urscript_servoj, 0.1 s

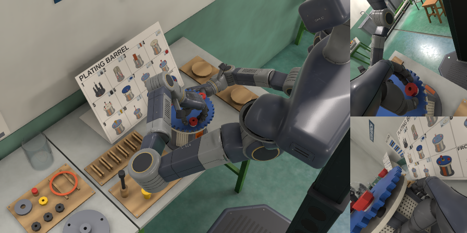R joints 33 23 -45 43 110 -74 -33, 456 -34 85, -39 91 -14, 92 39 0, 86, tips 15 -8 124, 20 93 125, 4 93 126, -12 93 121, -28 91 108. L joints 39 65 -92 91 100 -77 -73, 378 60 180, 0 0 -100, 52 85 0, 35, tips 15 -22 124, 24 -71 125, 6 -72 125, -10 -41 64, -21 -39 59. Torso joints 718. Base. Camera -102 819 1331, 37 -50 -78, -79 -61 2
servoj([0.5807, 0.3985, -0.7940, 0.7581, 1.9201, -1.2895, -0.5827]) # right
rq_move(25) # right
set_thumb([0.015, -0.008, 0.124]) # right
set_index([0.020, 0.093, 0.125]) # right
set_middle([0.004, 0.093, 0.126]) # right
set_ring([-0.012, 0.093, 0.121]) # right
set_little([-0.028, 0.091, 0.108]) # right
servoj([0.6851, 1.1379, -1.6009, 1.5931, 1.7461, -1.3362, -1.2789]) # left
rq_move(163) # left
set_thumb([0.015, -0.022, 0.124]) # left
set_index([0.024, -0.071, 0.125]) # left
set_middle([0.006, -0.072, 0.125]) # left
set_ring([-0.010, -0.041, 0.064]) # left
set_little([-0.021, -0.039, 0.059]) # left
set_torso([0.718])
set_base([0.000, 0.000, 0.0000])

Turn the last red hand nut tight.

servoj([0.5800, 0.4009, -0.7950, 0.7581, 1.9196, -1.2917, -0.5792]) # right
rq_move(64) # right
set_thumb([0.016, 0.021, 0.127]) # right
set_index([0.020, 0.075, 0.126]) # right
set_middle([0.005, 0.087, 0.125]) # right
set_ring([-0.012, 0.088, 0.122]) # right
set_little([-0.028, 0.092, 0.109]) # right
servoj([0.8610, 1.0979, -1.6765, 1.7953, 1.5282, -1.0990, -0.7948]) # left
set_middle([0.006, -0.073, 0.125]) # left
set_ring([-0.010, -0.041, 0.066]) # left
set_little([-0.022, -0.039, 0.059]) # left
set_base([0.000, 0.000, 0.0001])
